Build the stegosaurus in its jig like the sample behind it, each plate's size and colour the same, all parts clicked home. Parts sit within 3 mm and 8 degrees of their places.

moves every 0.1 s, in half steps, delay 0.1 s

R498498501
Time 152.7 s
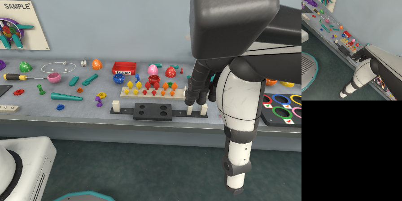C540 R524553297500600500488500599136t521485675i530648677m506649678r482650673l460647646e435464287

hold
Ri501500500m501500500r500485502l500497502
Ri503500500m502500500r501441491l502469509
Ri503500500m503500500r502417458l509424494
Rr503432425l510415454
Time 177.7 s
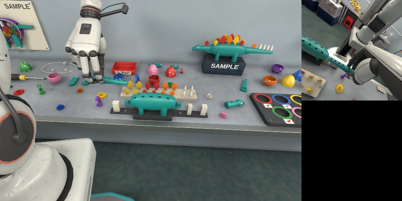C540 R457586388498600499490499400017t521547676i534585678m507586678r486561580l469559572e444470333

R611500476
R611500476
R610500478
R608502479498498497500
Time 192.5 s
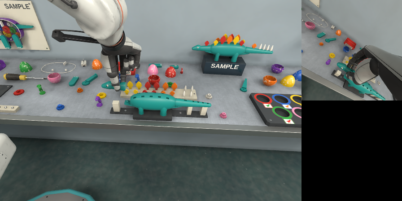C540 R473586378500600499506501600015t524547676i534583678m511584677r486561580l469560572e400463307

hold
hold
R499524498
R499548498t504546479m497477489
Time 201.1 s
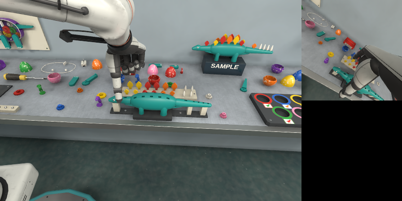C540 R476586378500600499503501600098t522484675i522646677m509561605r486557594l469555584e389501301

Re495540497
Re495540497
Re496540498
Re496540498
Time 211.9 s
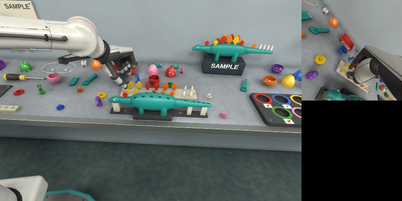C540 R474605402534594502512494599002t522550676i523583678m509562601r486558590l469556583e380520298

R499514498m500500503r500500503l501500502
Rm500500503
Rr500499502
R500502500
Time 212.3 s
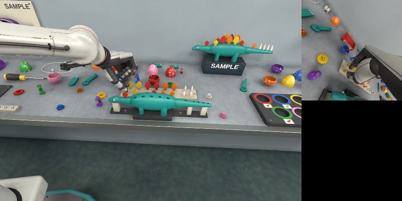C540 R474607402534594503512493599002t522550676i523583678m509562605r486558593l470556585e380520298

R499514498
R496528498t500501501i500496500
R497522500t500504501i501494500
Rt500504500i501494500
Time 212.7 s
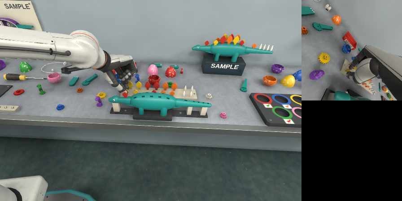C540 R473611402534594503512493599000t522551677i523580679m509562605r486557594l470556585e381520299

Rt500506500i501494500
Rt499506500i500495500
Rt500508497i501490496r500500499l500500499
R500500500t503526489i505473487m500500496r500501497l500500497
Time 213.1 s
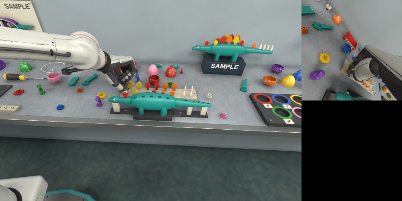C540 R473611402534594503512493599000t521554678i523575679m509562605r486557594l470556585e381520299

Rt506543479i509459477r500500496l501500496
R499498498t507548475i510456473m500500495r500500496l501501496
R499484498i510454473m500500496r500500496l501501496
R500468497m500500496r500500496l501501497
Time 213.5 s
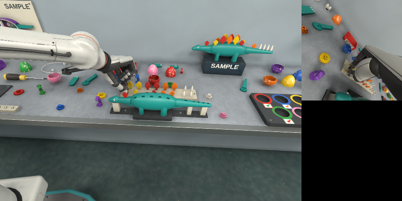C540 R473610403534594503512493599000t521557676i523575678m509562599r486557588l470557580e381520299

R502444493t507545477i510453473m500500496r500501496l500501497
R508426484m500500496r500501496l500501497
R517426464m500500496r499501496l500501497
R528434445500502500500m500500496r499501496l500501497
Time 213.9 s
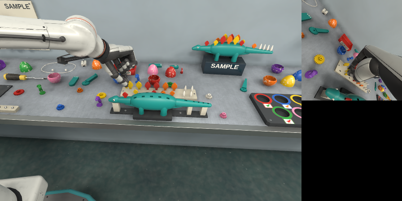C540 R475597399534594503512492599000t521557676i523575678m509562594r486558583l470558575e377520296

R537440433m500500496l500501497
R534450427
R533464418m500501497r500502498
R527486415
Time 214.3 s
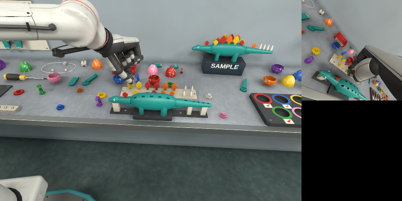C540 R483586383534594504513491599000t521557676i523575678m509563590r486559580l469559573e373520293

R519514440
R508532468
R504526489
R500508497
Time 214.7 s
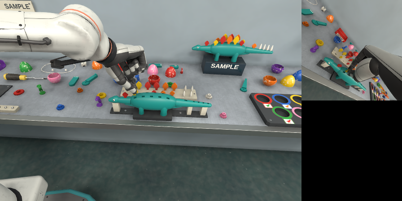C540 R485589374534594504513492599000t521557676i523575678m509564589r486560580l469559572e372520293

hold
hold
R498500501
R500500503
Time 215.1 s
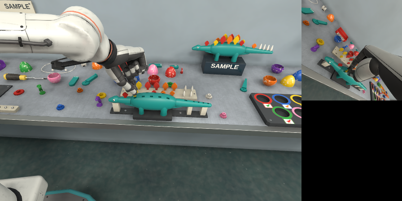C540 R485590374534594503513492599000t521557676i523575678m509564589r486560580l469559572e372520293

R500502503498500501500
R500504503
R498506501
R499508498
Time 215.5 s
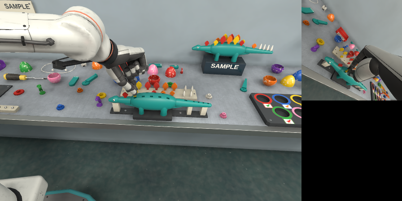C540 R485591375534594502513493599000t521557676i523575678m509564589r486560580l469559572e372520293

R499510498
R500510500
R500508500
R500508500
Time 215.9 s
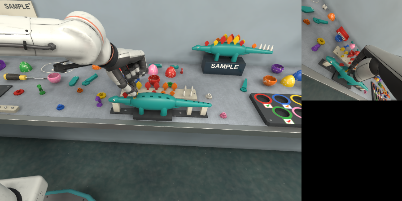C540 R485592375534594502513493599000t521557676i523576678m509564589r486560580l469559572e373520293

R499512498
R499516498
R498512501
R498516501
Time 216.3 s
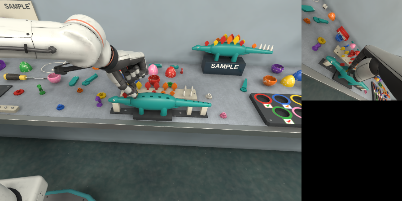C540 R485594375534594503513493599000t520557676i523575678m509564589r486560580l469559572e373520293

R500518500
R500518500498498501500
hold
hold
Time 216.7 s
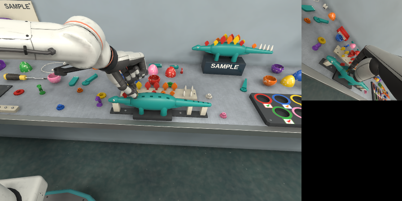C540 R485594374534594503512492599000t520557676i523576678m509564589r486560580l469559572e373520293

R498508501t505535484i507463481r500501500
R498500501t501512496i502487495
R500498500t500499500i500501500r500499500
Rt500499500i500501500r500499500
R498498501t500499500i500501500
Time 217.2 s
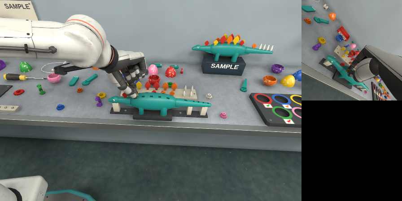C540 R485594374534594502512493599000t520555676i523578679m509564589r486560580l469559572e373520293

R498496501t500499500i500502500
R500490500t500495499i499506499m500499502r500500502l500499502
R500482500t501494500i499507499m500500503r500497504l501497504
R504468505t501496501i499505500m500498510r500498508l501498507
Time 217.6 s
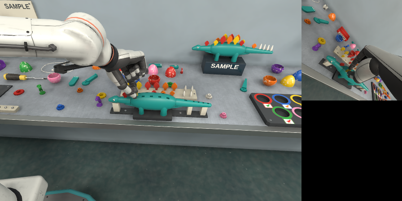C540 R485592375534594502512493599001t520550676i523582678m509563591r486559582l469557575e373520293

R512460516t501499501i500501500m500499507l501499505
R531474539i500499500m500497507r500500504l500499503
R552496561m500498505r500500503l500500502
R563510570502500499500m500499505r500500503l500500502
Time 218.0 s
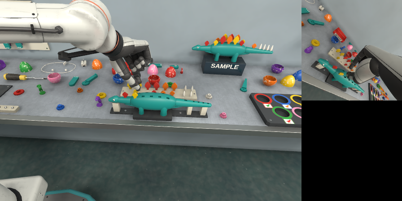C540 R492587382533594502512494599001t521549677i523584678m509560600r486557589l469556580e381520298

R564516569r500500503l501500502
R565528561m500501502r499500503l501500502
R564544552m500501502r499500503l500500503
R558558538m500501502l500500502
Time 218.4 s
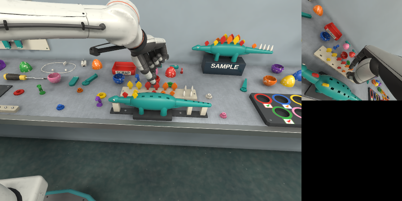C540 R506593396533594502512494599002t521549677i523583678m509560604r486557593l470556583e397523307

R551566529m500501502r500500501
R532562515
R514550505
R502528499
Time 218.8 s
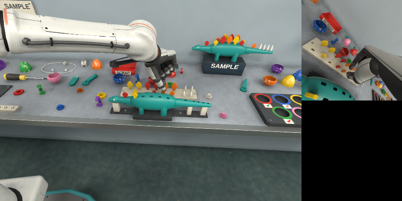C540 R514606400533594502512493599002t521549677i523583678m509561606r486557594l469556584e406526312

hold
hold
hold
R497514500
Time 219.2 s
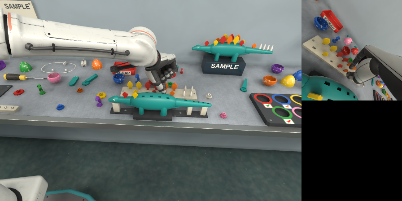C540 R514607400534594503512493599002t521549677i523583678m509561606r486557594l469556584e406526312

R498526501t500503500i500498500
R498522501t500505500i500496500
R498506501t500505500i500496500
Rt500505500i501495500
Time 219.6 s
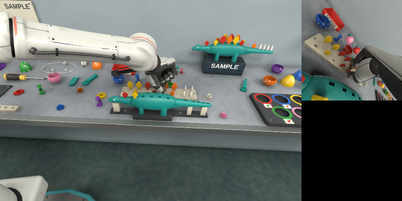C540 R514611400534594503512493599000t521553677i523580678m509561606r486557594l469556584e406527313

Rt500504500i501495500
Rt500499500i500497500
Rt502517494i503484494m500500498r500500498l501500499
Rt504534485i506468484m500499495r500500496l501501496
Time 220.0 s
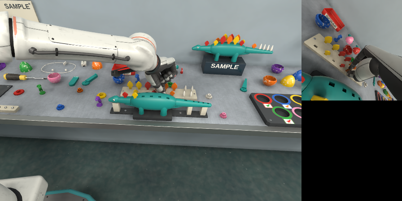C540 R514611400534594503512493599000t522555677i523577678m509562605r486557593l470556584e406527313

R499496498t506547475i509457474r500500496
R499484498t506546476m500500495r500500496l501501496
R499468498i509457475m500500495r500500496l501501497
R491444495m500500495r500501496l501501497
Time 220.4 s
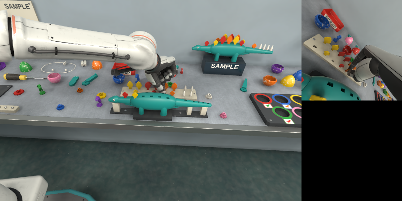C540 R514608400534594503512493599000t521558676i523576678m509561598r486557588l470557579e406526313

R480428490m500500496r500501496l500501497
R460424481m500500496r500501496l500501497
R439436471m500500496r500501496l500501497
R429444461
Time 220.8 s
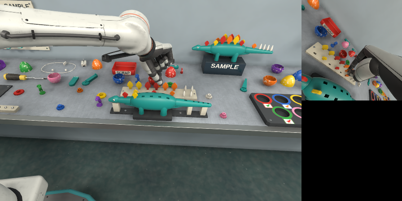C540 R506594396535594503512492599000t521558676i523576678m509561593r486558583l470559575e396523307

R429450454m500501497r500501497l500501497
R434466442498502501500
R443486433m500502498r499502498
R458508444
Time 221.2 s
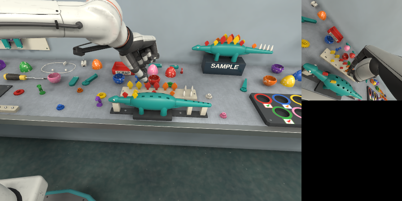C540 R492586384535593503513492599000t521558676i523576678m509563590r486559580l469560572e380520297

R476520466
R490518485
hold
hold
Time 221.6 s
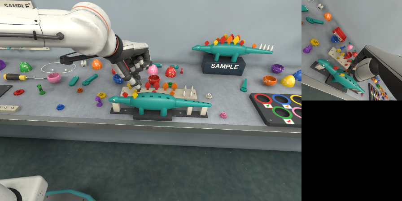C540 R489589380535594503513492599000t521558676i523576678m509564590r486560580l469560572e376520295

hold
R501500502501500502500
R503502500501500504500
R503504500
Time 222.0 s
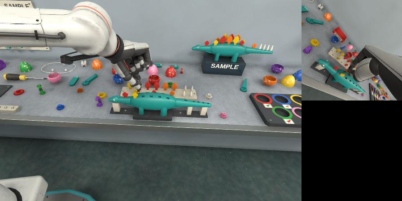C540 R489589380533594503513492599000t521558676i523576678m509564590r486560580l469560572e377520296

R501506502
R500506500
R499508498
R499508498
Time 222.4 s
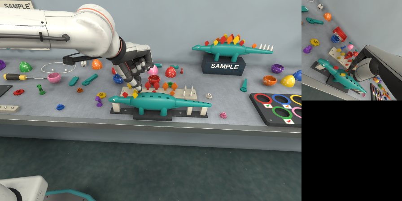C540 R490591380532595503513492599000t521558676i523576678m509564590r486560580l469560572e378520296

R498508501
R500508500
R499508498
R499510498
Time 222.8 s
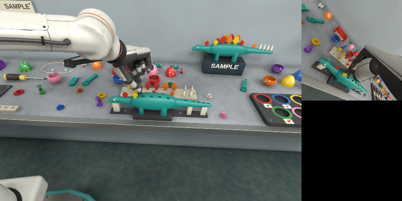C540 R490593380532595503513492599000t521558676i523576678m509564590r486560580l469560572e378520296

R498510501
R498514501
R500516500
R500518500
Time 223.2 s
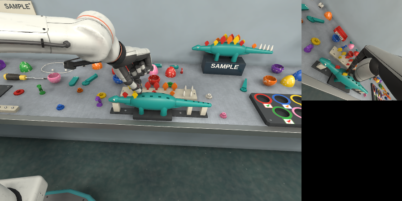C540 R489593380533594503513492599000t521558676i523576678m509564590r486560580l469560572e378520296

hold
Rt508544477
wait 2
R500508500t504524491i504477490
R500500500t499500500i500499500
R500498503t500499500i500501500
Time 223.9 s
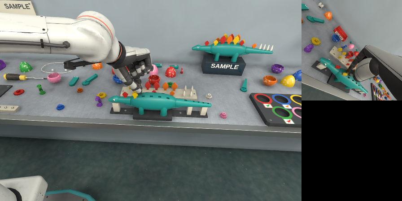C540 R489593380533594503513492599000t521557676i523577678m509564590r486560580l469560572e378520296

Rt500499500i500501500
R501498502t500499499i500502499
R500496503t500499499i499502499
R500492503t500497500i499504500
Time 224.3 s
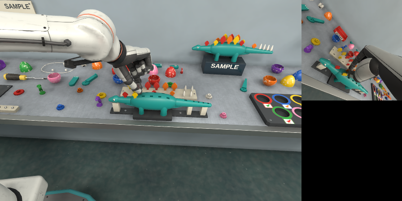C540 R490593380532595503513492599000t521554676i523579677m510564590r486560580l469560572e379520296

R498484504t500498500i499502501
R495470517i500501500
R490464533500498500500r501500500l499500500
R484488561499498498500
